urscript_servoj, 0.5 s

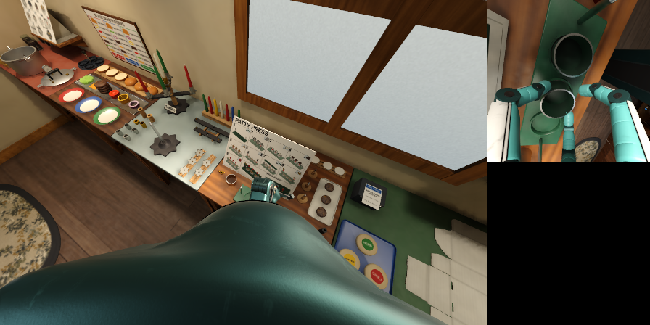R joints 4 -8 116 -19 -86 -158, 323 -58 59, -26 -2 -97, -83 52 21, 55, tips 0 -41 152, 23 13 150, -35 20 152. Torso joints 779. Base. Camera 97 11 838, 50 9 -86, 17 -99 0
servoj([0.0638, -0.1459, 2.0244, -0.3395, -1.4979, -2.7531])
rq_move(160)
set_thumb([0.000, -0.041, 0.152])
set_index([0.023, 0.013, 0.150])
set_middle([-0.035, 0.020, 0.152])
set_torso([0.779])
set_base([0.000, 0.000, 0.0000])

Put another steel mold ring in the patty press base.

servoj([0.0653, -0.1458, 2.0249, -0.3374, -1.4983, -2.7551])
rq_move(117)
set_thumb([0.000, -0.052, 0.153])
set_index([0.039, 0.023, 0.152])
set_middle([-0.043, 0.025, 0.153])
